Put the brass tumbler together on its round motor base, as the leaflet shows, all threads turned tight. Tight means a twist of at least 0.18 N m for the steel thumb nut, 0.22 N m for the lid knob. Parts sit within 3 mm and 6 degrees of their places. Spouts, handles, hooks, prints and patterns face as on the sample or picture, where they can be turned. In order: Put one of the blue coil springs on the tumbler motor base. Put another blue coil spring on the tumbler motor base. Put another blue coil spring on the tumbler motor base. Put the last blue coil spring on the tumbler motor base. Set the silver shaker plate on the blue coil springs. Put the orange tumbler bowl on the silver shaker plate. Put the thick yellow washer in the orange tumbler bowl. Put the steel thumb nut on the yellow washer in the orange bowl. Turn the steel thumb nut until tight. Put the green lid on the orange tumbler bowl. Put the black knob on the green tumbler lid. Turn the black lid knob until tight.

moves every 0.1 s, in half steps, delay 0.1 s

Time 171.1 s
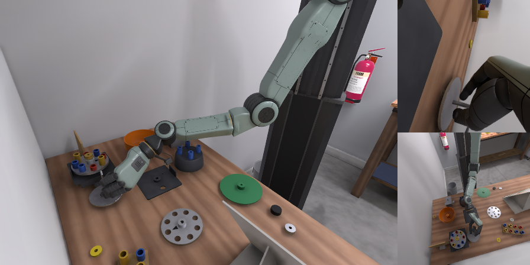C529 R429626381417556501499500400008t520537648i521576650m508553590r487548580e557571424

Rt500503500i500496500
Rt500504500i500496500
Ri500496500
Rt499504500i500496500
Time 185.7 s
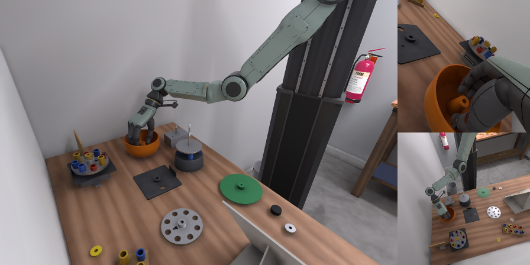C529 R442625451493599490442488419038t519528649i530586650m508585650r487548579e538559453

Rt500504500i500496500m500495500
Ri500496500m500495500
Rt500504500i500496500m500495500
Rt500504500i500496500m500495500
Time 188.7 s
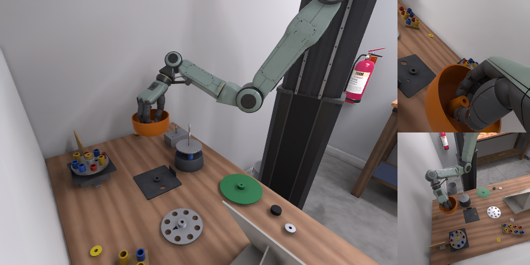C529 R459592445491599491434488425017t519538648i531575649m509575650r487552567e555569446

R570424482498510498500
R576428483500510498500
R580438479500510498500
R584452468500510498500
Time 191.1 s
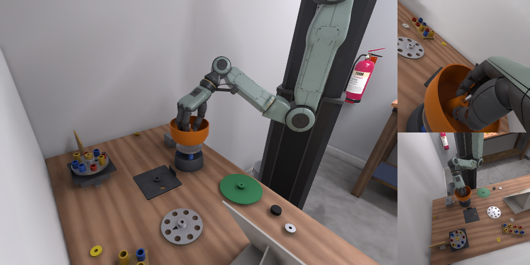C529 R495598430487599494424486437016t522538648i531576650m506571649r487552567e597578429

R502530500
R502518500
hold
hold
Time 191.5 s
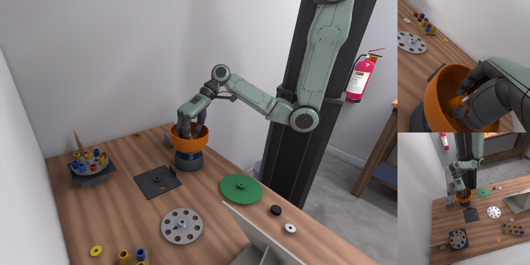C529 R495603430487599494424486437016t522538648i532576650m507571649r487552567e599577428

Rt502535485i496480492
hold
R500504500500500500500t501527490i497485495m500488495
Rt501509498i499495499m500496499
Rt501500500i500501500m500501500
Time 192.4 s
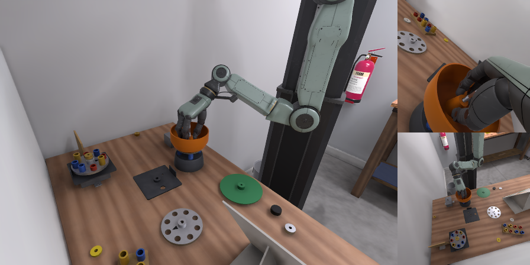C529 R495603430486599494424486437020t522536649i532578650m507573649r487552567e599577428

Rt499493500i499506500m500509500r500498504
Rt498489500i499511500m501514500r500498506
Rm501511500r500499506
Rt499495500i500504500r500499507
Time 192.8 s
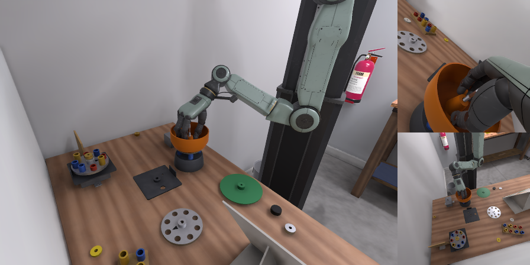C529 R495603430487599494424486437038t521528649i531586650m507584649r487550571e599577428

Rt499499500i500499500m500501500r500499506
Rr500498505
Rr500499503
hold
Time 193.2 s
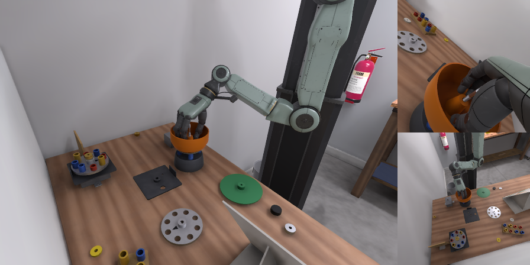C529 R495603430487599494424486437043t520525649i531587650m508587649r487548579e599577428

Rr500500501
R500498500
R500488500
R500474500
R500450498
R497430496
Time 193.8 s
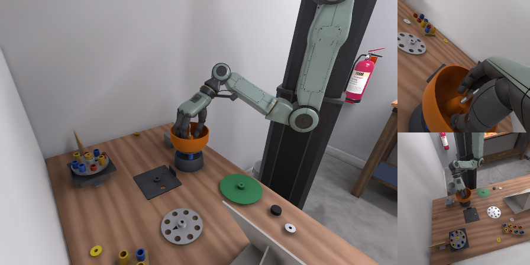C529 R495599430487599494424486437043t520525649i531587650m508587649r487548580e597578429

R494422491500504498500
R489424484497510496500
R483446472497512494500
R478472467497512494500
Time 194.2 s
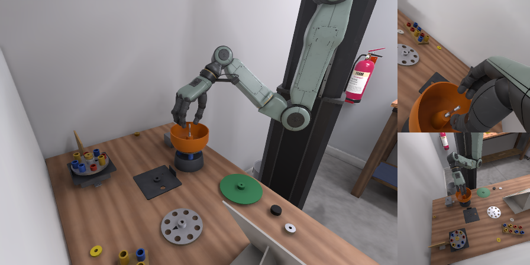C529 R494584428487599494421486440043t520525649i531587650m508587649r487548580e590578431

R476496464495512497500
R477514461495510497500
R482538466498506498500
R486554476
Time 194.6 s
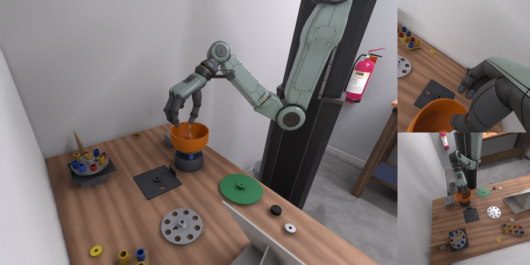C529 R489582420491599493416488447043t520525649i531587650m508587649r487548580e587577432

R494548487
R497532492
R500516498
hold
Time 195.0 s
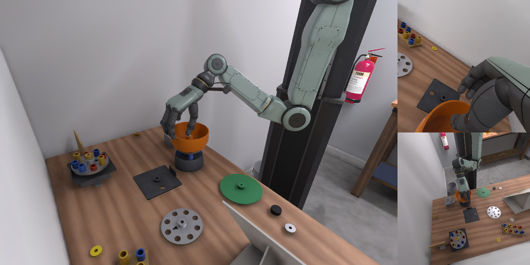C529 R486592416491599493415488448043t520525649i531587650m508587649r487548580e591578431

hold
R500500500
hold
Rt500496501i499505501m500495498
Rt499485502i496518502m499480485
Rt500473501i495529501m499467461
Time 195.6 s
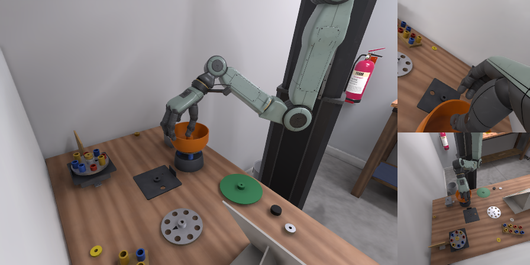C529 R487592416490599493415488448043t520524649i531588650m508586649r487548580e591578431

Rt500469499i491530498m500473450
Rt501475497i493521496m501486458
Rt500486497i494510497m501497482
Rm501499493
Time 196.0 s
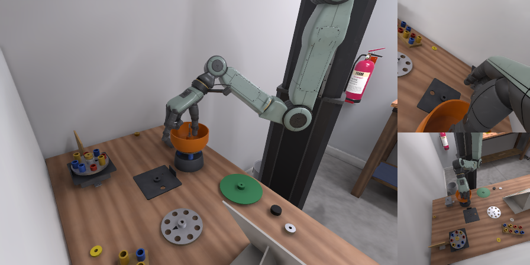C529 R487592416490599493415488448075t520492649i522621650m507553598r487548580e591578431

Rm500500496
hold
hold
hold
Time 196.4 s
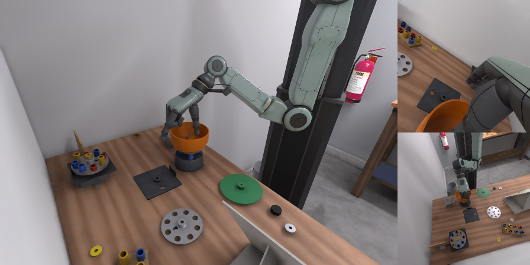C529 R487592416490599493415488448082t519487647i520625648m508552590r487548580e591578431

hold
R495494493t500508501i500492501
R489486482t500512501i500488501
R480474467500504498500t500514501i500487501
R472462454499506496500t500512500i500489500
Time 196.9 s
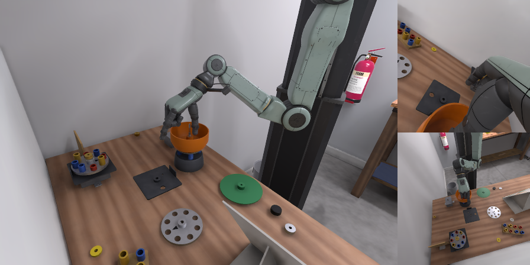C529 R485591414490599493415488448072t520494648i520617650m508552590r487548580e590578431

R464454443497512496500t500511500i500490500
R461456436495516497500t500510499i500489497
R458470430493518495500t500510493i500489491
R456490428493520495500t501512485i501490486
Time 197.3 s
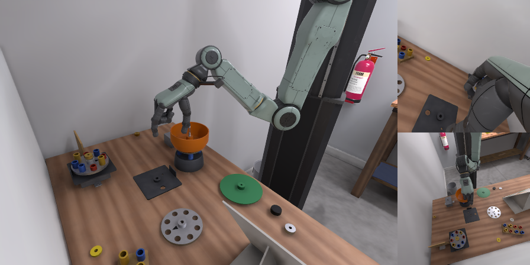C529 R478582402493599492411490456050t520508648i520603649m508552590r487548580e578576429

R456512428493520495500t502510483i502491484
R458530430493518497500i502491489
R460546434493518497500t501506493i501496495
R463554437493520497500t501507497i501497499
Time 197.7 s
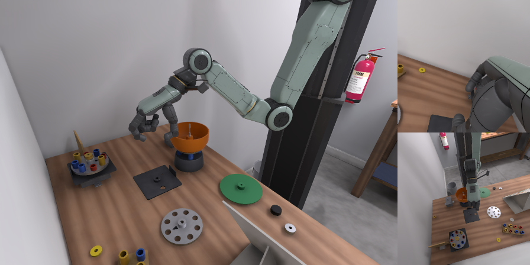C529 R467585384496599487404493472029t522522631i522588631m508552590r487548580e568574423

R466558441493520497500t500504499i500497500
R464558443491520497500t500501500
R464560443491520497500i500498500
R464558443492520499500t500501500
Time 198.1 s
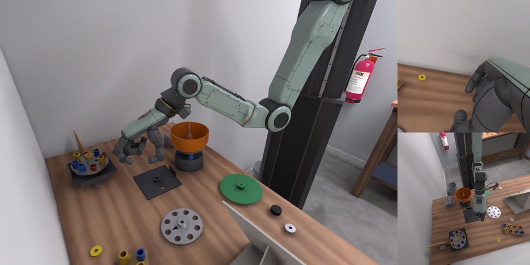C529 R460596372497599483401495486023t522527629i522585631m508552590r487548580e565573419

R466558443492520499500t500503499i500496499m500500499r500500499
R466558441492520499500t500501500i500499500m501500500r500500501
R464558441492520499500t500501500r500500501
R464558443492522499500i500502500m500500501r500500501
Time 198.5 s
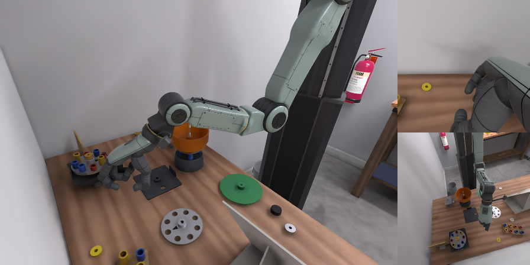C529 R452608358497598478400497501020t522528629i523582630m508552589r487548579e560570413

R464558443492522499500
R464558443492520499500
R467554447494518499500
R472546454494516501500
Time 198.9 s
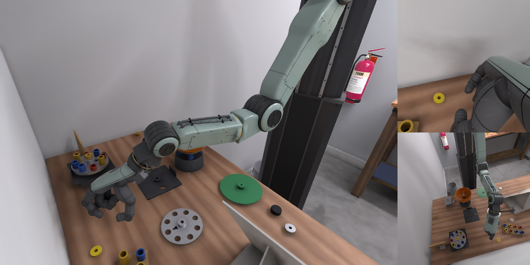C529 R444621345494596473401499517020t522528629i523584630m508552590r487548580e551565404

R481534469494512501500
R489522482496508501500
R495510495
hold
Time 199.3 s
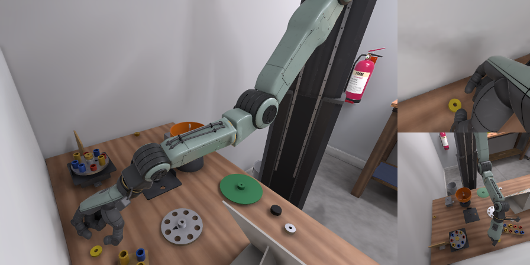C529 R439629336492595470404500526021t522528629i523584630m508552590r487548580e544558397

hold
hold
R499506494
R496512488
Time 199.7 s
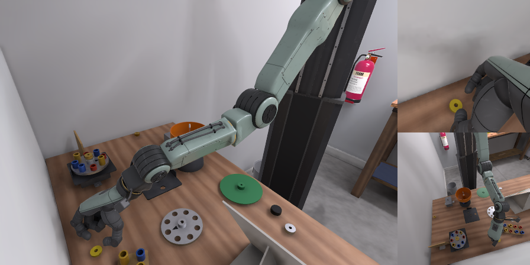C529 R439629337492595470404500527021t522528629i523584630m508552590r487548580e544558397

R496522487
R496530490
R499526494
R500516498
